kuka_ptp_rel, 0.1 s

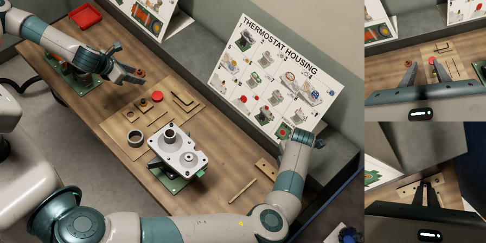R joints 70 39 -83 62 -101 77 56, 721 -381 874, -1 0 -100, -54 -84 0, 12. L joints 69 55 -90 129 -148 70 75, 606 229 990, 62 -10 -78, -16 -99 1, 54. Torso joints 819. Base. Camera 32 -588 2234, 38 38 -84, 71 -70 0

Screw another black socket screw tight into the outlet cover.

R: PTP_REL {A1 1.04, A2 0.60, A3 0.09, A4 1.40, A5 0.29, A6 1.23, A7 -0.80}
R: GRIP(0.1)
